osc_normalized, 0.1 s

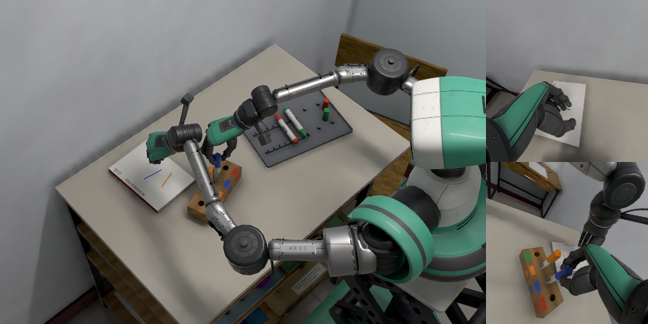R 566 215 148, 4 6 -100, 56 83 8, 9, tips 16 36 124, 24 61 126, 6 60 124, -10 43 55, -22 42 50. L 693 278 127, 8 -40 -91, -82 -54 16, 25, tips 15 -27 124, 21 -67 125, 4 -67 126, -13 -67 122, -27 -70 109. Base. Camera -145 918 1486, 39 -44 -80, -72 -69 3

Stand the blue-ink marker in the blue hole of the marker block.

[0.001, -0.002, -0.005, 0.000, 0.000, 0.000, 1.00, 0.000, 0.000, 0.000, 0.000, 0.000, 0.000, 0.000, 0.000, 0.000, 0.000, 0.000, 0.000, 0.000, 0.000, 0.000, 0.000, 0.000, 0.000, 0.000, 0.000, 0.000, 0.49, 0.000, 0.000, 0.000, 0.000, 0.000, 0.000, 0.000, 0.000, 0.000, 0.000, 0.000, 0.000, 0.000, 0.000, 0.000, 0.000, 0.000, 0.000]
